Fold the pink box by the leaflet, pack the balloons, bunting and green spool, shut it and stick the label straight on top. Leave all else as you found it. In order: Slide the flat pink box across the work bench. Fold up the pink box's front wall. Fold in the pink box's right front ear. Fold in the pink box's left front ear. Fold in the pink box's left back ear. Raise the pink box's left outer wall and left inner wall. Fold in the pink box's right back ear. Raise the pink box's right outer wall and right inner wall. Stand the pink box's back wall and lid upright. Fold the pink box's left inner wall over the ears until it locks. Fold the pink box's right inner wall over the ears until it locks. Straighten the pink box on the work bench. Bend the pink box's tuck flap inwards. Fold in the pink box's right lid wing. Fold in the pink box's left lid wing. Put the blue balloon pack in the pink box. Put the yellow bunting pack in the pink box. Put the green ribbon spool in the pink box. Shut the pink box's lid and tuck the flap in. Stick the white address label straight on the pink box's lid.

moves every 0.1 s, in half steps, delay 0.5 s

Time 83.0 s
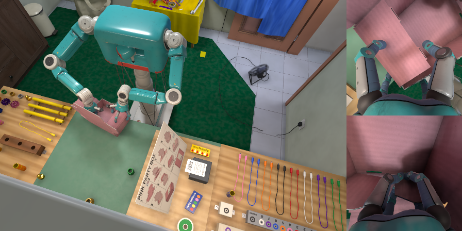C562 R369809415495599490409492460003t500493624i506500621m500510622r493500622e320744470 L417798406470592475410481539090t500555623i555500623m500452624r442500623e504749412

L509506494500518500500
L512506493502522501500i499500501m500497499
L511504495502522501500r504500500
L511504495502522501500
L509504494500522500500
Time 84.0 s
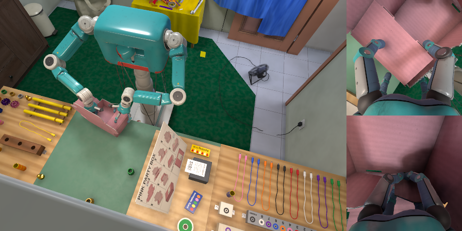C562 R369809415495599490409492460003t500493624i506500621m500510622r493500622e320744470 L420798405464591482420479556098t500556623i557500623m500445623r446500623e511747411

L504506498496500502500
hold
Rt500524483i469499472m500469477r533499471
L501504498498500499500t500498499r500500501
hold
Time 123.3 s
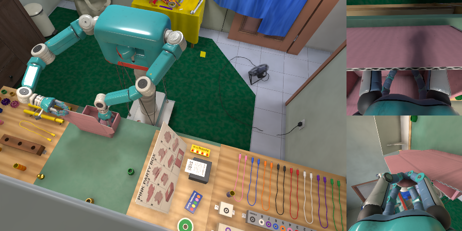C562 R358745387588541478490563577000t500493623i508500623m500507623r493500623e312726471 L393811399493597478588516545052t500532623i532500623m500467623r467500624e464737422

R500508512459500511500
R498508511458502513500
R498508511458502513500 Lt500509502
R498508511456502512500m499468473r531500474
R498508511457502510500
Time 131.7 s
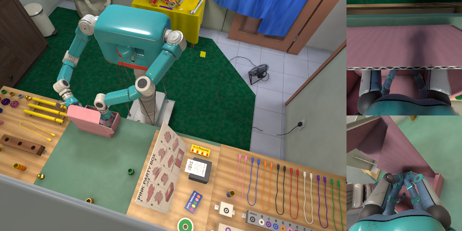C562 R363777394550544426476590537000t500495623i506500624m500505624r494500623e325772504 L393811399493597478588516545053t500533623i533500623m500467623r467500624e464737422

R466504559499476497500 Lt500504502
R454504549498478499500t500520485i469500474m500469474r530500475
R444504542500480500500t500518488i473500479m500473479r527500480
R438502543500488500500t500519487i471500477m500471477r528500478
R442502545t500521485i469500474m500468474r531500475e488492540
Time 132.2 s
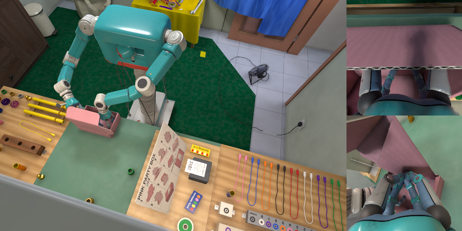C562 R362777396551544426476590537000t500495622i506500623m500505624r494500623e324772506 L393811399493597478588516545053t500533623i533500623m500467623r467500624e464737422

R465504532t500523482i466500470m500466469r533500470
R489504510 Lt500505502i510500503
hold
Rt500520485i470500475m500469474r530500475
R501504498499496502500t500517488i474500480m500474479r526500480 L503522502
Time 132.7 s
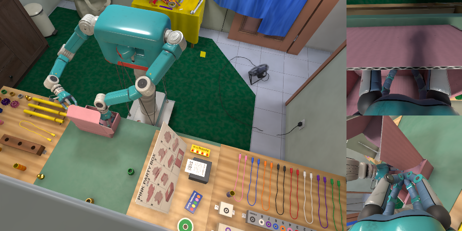C562 R349777409563544436470590532000t500495623i506500624m500505624r494500623e317766516 L393811399493597478588516545052t500532623i533500623m500467623r467500624e464737422

R504504501493480510500t500511491i482500486m500481485r518500486 L502500504
R509504504489464521500t500499497i497500495m500497494r503500495 L506470506t500498501i500500502m500504500r505500500
R513504506484458528500t500491500i508500500m500509499r492500500 L508438510t500493499i493500499m500505500r506500500e523470472
R515502510482456527500t500491501i509500501m500510501r491500501 L513420513t500491499m500505500e527464470
R515502510482456527500m500508501 L517420514499496502500t500492499i489500498m500505500r506500500
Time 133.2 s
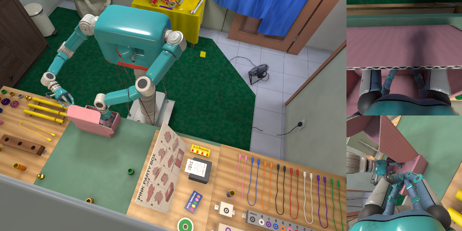C562 R344777413563544436470590532000t500495622i506500624m500505624r494500623e316766520 L393811399493597478588516545052t500532623i533500623m500467623r467500624e464737422

R513504509484456528500r496500501 L518426512503492502500t500493500i492500499m500505500r506500500
R514504507484456528500i501500500m500501500 L520446506508482505500t500494499i493500499m500505500r506500499
R516502508482458527500 L520466499513472509500t500494500i494500500m500505500r506500500
R516502508482458527500t500501500r501500500 L520482494517466511500t500494500i494500500m500505500r506500500
R516502508484456528500i499500500 L522488493518462512500t500495500i495500500m500505500r505500500
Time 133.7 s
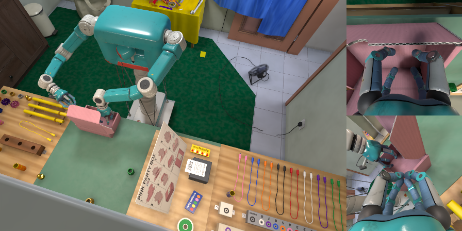C562 R347778415572550451448585509009t500488622i511500623m500511622r489500622e314763513 L394800401493597477588517545045t500529624i531500624m500471623r471500624e468732416

R516502508484456528500m500499500 L520492492519460515500t500494500i494500500m500505500r506500500
R516502508484456528500 L521492490519460515500t500494500i494500500m500505500r506500500
R518502509484456525500t500501500 L521492490519460515500t500495500i494500500m500505500r506500500
R518502509484456525500e501490472 L520492492520460513500t500494500i494500500m500505500r506500500
R517502507484458528500e501490472 L520492492520462513500t500494500i494500500m500506500r506500500
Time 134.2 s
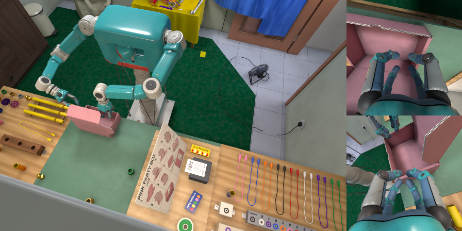C562 R351779417573562472431567471016t500485623i515500624m500515623r485500623e312759505 L399786402490598484576518563029t500519623i522500623m500477623r479500623e477727410

R518502505484458528500t500495500i504500499m500504500r496500499 L522492493519462515500t500494500i494500500m500506500r506500500
R519504503482456527500t500487500i512500499m500513500r487500499 L523492491517460514500t500494499i494500499m500506499r506500499
R521504502482456527500t500481500i519500500m500519500r481500500 L521492490518460512500t500495499i493500499m500506499r507500499
R522504500482456527500 L520492492520460513500i493500499m500506500
R521506497484458528500 L520492494519462515500r506500499e541526503
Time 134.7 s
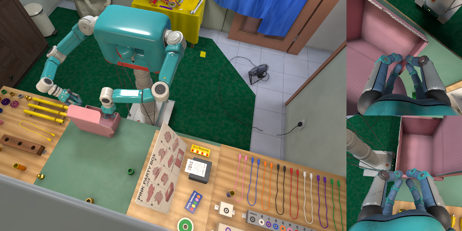C562 R355780420563577489437542435014t500487623i514500624m500514623r486500623e311754497 L405784400480598497544512589014t500511623i514500624m500484623r487500624e487730407

R523506494484458528500 L522492493519462515500m500506500
R524506492482456527500 L522494493519460515500t500495497i492500496m500505497r508500496
R524508489482456527500 L522494493518460512500t500493497i490500495m500507496r510500495
R524508489484458528500 L522492493518460512500
R524508489484458528500e516496468 L520492492519462515500
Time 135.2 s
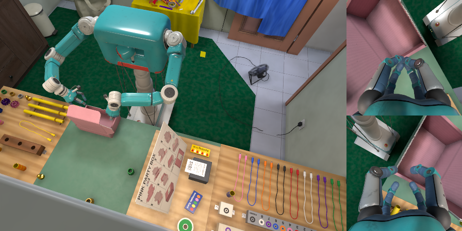C562 R359781421544590497462516409044t500470623i528500623m500528623r471500623e312750489 L410781397467594504508498600002t500506624i508500625m500491623r492500625e499735406

R524508489484458525500 L518494488519462515500
R527508489484456525500 L517496485518460512500i491500495r509500495
R524510489482458527500 L514496485517460514500
R524514485484460525500 L514500483517462514500t500494496i492500495
R523522479486466522500e513480470 L511500479517462514500
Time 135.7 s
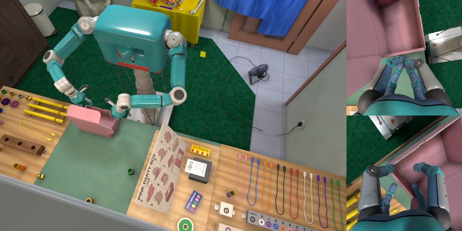C562 R365782418520598495501495400052t500467623i533500624m500533623r467500623e314747480 L415778395453588505472480594000t500506624i507500625m500493624r493500625e510741408

R517542466491478513500e517488470 L509500475518462512500r508500495
R511562457e527510477 L508500474520462513500t500495497i492500496
R508578469499498502500e528530490 L506502473517462514500r508500496
R503582485e522534503 L506502473517462514500
R501574496e516532508 L505502474517462514500r508500496
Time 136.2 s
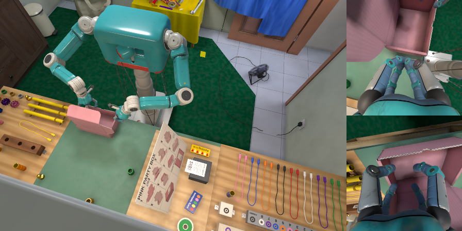C562 R371785414500599483542485410052t500467623i533500624m500533623r467500623e318745473 L419777391441581500445460573000t500506624i507500625m500493624r493500625e519747411

R500560500 L506500473517462514500
R501548503 L506502473518462512500t500495497
R501538503500500500500 L506502473518462512500i493500496r507500496e496526517
R501528503 L505502474517462514500
L504504472519462515500
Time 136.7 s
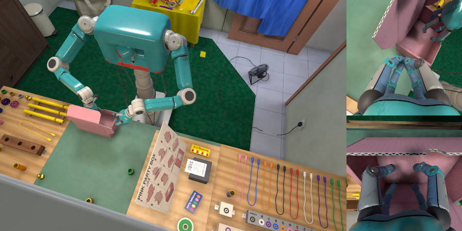C562 R374801406495598479552485416052t500467623i533500624m500533623r467500623e325748468 L421776383433573490430441542000t500506624i508500624m500493624r492500625e523752415

Rt500501501i497500500m500496499r505500499 L504502469517462514500t500496497
R499528504t500505500i492500499m500491498r510500498 L504502472517464511500
Rt500508499i486500497m500486496r515500496 L502502482510478507500
Rt500508499r511500496 L500504493505492503500
Rt500504500i496500499m500496499r503500498
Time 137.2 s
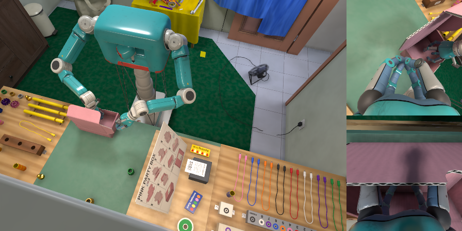C562 R374810405495598479552484416052t500467622i533500622m500533623r467500623e327752469 L423776376430567477430429505000t500506624i508500624m500493624r492500624e523758419

Rt500494503i511500503m500511503r488500503
Rt500490505 Li494500497r506500497
Rt500486506i515500504
Rt500485506i516500504 L498502496
R498524503t500484505i516500504 L495508482498504499500
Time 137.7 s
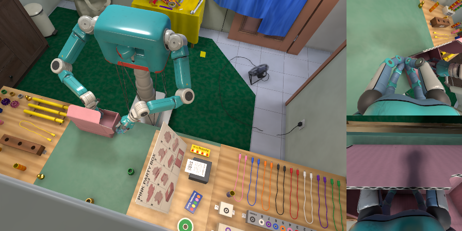C562 R373811406494598481552486416035t500473620i522500620m500522620r479500620e327752469 L424776370430564468439424480000t500506623i508500624m500493624r492500624e521762422

R498528503t500483505i516500504e499500502 L492512468500510500500
R498532506t500481505i517500504e497496501 L489514466500514500500
R498536506t500480505i518500504e499500502 L484512470499516502500
Rt500479505i519500504e499506504 L478508486499518502500
Rt500478505i520500504 L475504502499520502500
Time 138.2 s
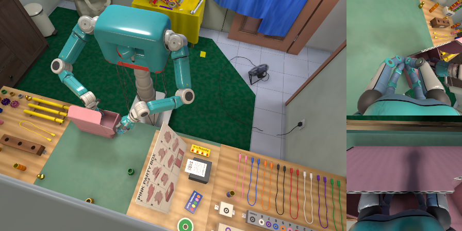C562 R374810405495598479552485416044t500475620i526500621m500532623r468500623e327752469 L424776370430564468439423480000t500506623i508500624m500493624r492500624e521761421

Rt500477505i520500504 L482504524501514503500
Rt500476505i521500504 L493502543501504506500t500496498r505500497
Rt500476504i522500504 L492502559501496506500t500497497r504500497
Rt500476504 L485500567500490507500m500505497
Ri522500503 L476500563502488508500i495500497
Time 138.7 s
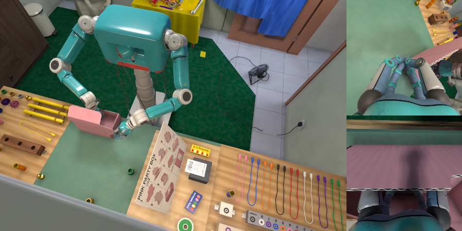C562 R374810405495598479552485416046t500473621i528500621m500533623r467500623e326749467 L421778363426563476437423489000t500506623i508500624m500493624r492500624e517757418

R495540511t500476504i523500503 L467500557502486508500
Ri523500503 L457502548501486510500m500505497r504500498
Rt500476503i523500503 L449502538501486510500
Rt500476503i524500503 L440504525502486508500
L436504513502486508500
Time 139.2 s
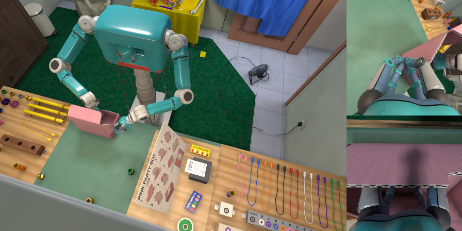C562 R374810404495598479552484416048t500471622i530500622m500533623r467500623e326749467 L419778374423560478440420491000t500507622i508500624m500493624r493500623e520762422

L437504497499488509500t500501500i499500500m500503500r499500501
Rt500475503i525500502 L443506482499488509500r500500501
L447506468499486509500t500500501i498500500m500504500r502500500
L455506459500488507500i497500499
Ri525500502 L474504471t500498500i496500499r504500499
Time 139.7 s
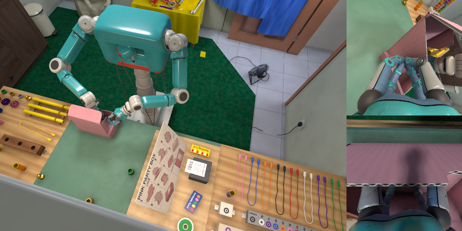C562 R374810404496598479552484416049t500470622i531500623m500533623r467500623e326749467 L407778386422554469449416483000t500507622i508500624m500493623r493500623e512771429

Ri526500502 L494504491t500496500i498500499r503500499
L521502516499504497500t500496497i491500495m500511494r510500494
L542502535500510493500t500486490i477500484m500524483r524500483
Ri526500502 L555502541501512491500t500479483i467500472m500534471r534500471
Rt500476502 L558502536501514491500t500480485i469500474m500532473r532500474
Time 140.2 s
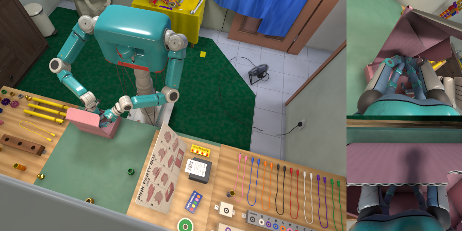C562 R374810404496598479552484416049t500470622i532500623m500533623r467500623e326749467 L393778380422547460458412478002t500508623i508500624m500493625r491500625e497771432

Ri526500502 L561504523501514491500t500488492i477500484m500524483r523500484
Ri527500502 L567504515501512491500t500495497i487500492m500514491r513500492
L568504523t500500499i495500497m500506496r505500497
L562504533
L537504524t500499499
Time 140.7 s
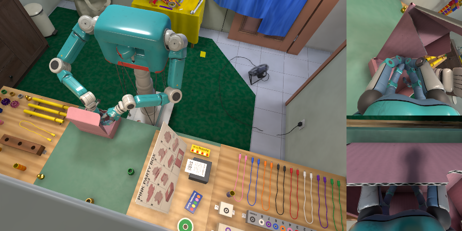C562 R375810404496598479552484416049t500469622i532500623m500533623r467500623e326749467 L400777386421550463454413480000t500505621i506500623m500495624r494500623e505773432

Li494500497
Rt500478503
hold
Rt500479503
Lm500507497r506500497
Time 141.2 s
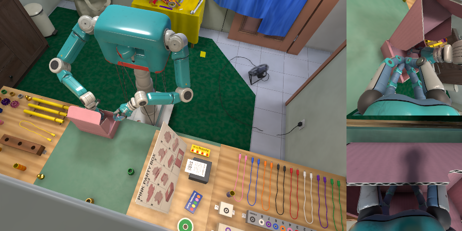C562 R374810404496598479552484416051t500468622i533500623m500533623r467500623e326749467 L417778393422554470448416484000t500507622i507500624m500494624r492500624e522773434

Ri527500502 Li495500497
Rt500480503 L496504495
hold
Lm500506496
hold
Rt500481503 Lr505500497
R497528512 L523502501503498492500t500501500i498500498m500503498r502500498
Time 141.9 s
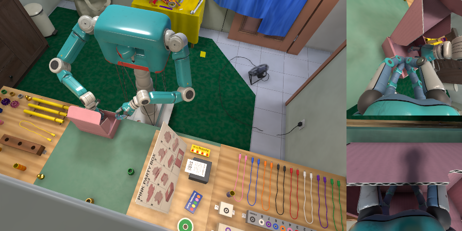C562 R374810404496598479552484416051t500468622i533500623m500533623r467500623e326749467 L419778395422554470448416484000t500507622i508500624m500494624r492500624e524774435

R500502507 L569502504509492479500t500511501i510500500m500490500r489500500
R503474507t500483503 L603500508513486470500t500522501i524500500m500476500r476500500
R505444503t500492501i518500500 L613500510513482466500t500525501i527500500m500472500r472500500
R503418502t500511499i491500499 L611500513512480463500r479500500e549472494
R501412506t500516498i479500499 L608500511511480462500i511500500m500488500e543470492
R497416519499504497500t500495498i498500498m500520500r480500500 L604502509508480462500t500502500i504500500r497500500e540468490
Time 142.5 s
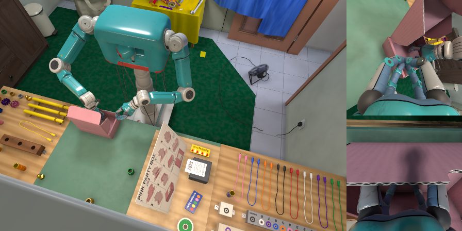C562 R374810404496598479551484416052t500467623i534500623m500533623r467500623e326749467 L421778394423556470446417483001t500507622i508500623m500493623r492500624e525773434

R488424540499510494500i505500498 L600502508508480462500m500499500
R477432564498524492500 L595502508508480462500i499500500
R465438580497538486500e445484562 L590502509506478461500e538442475
R455440583495550485500e445484574 L587502509506478461500r501500500e544422466
R451438575497558486500m500502500e449476570 L584500507508478462500m500501500e538418468
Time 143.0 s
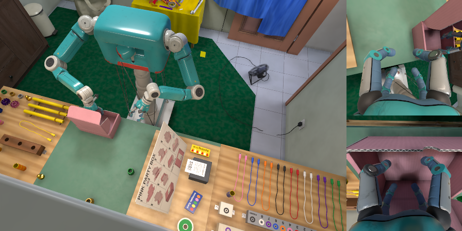C562 R375794405495598479551485416060t500459625i548500625m500533623r467500623e323741465 L450778397450580467428440464054t500534623i534500623m500467623r466500624e539766433

R451438564497562486500 L564502504507484471500e523440479
R452438555496566488500 L532502502503492485500i499500500r501500500e511472490
R454440549495566489500
R454442544492564490500
R456442541491564492500
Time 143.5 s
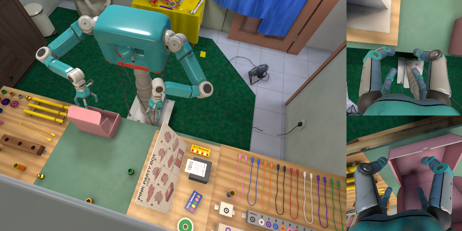C562 R367775422499597477525478406091t500448623i552500623m500552623r448500623e310735477 L477778399487594467422470446055t500534623i534500623m500466623r465500624e550752428

R456444538491564492500
R456446531491566492500
R456448526491566492500
R455450518492564490500
R451454509493564488500
